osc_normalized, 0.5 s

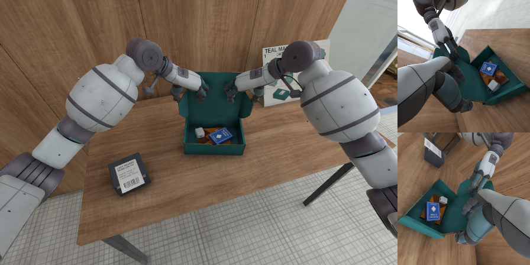R 775 -144 1012, 38 1 -92, 9 100 5, 58, tips 22 18 153, 29 97 155, 5 94 154. L 771 63 1013, 38 1 -92, -12 99 -4, 60, tips 23 -17 153, 30 -98 155, 5 -96 154. Base. Head 2 48. Camera 191 3 1450, 67 3 -74, 4 -100 0

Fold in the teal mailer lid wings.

[-0.054, 0.161, -0.001, -0.003, 0.001, -0.018, 0.25, -0.004, 0.015, 0.001, 0.000, 0.000, 0.000, 0.002, 0.012, 0.005, -0.047, -0.160, -0.004, -0.006, 0.004, 0.024, 0.06, -0.006, -0.013, 0.001, 0.000, 0.000, 0.000, 0.000, 0.000, 0.000, 0.000, 0.000, 0.000, 0.000, 0.000]
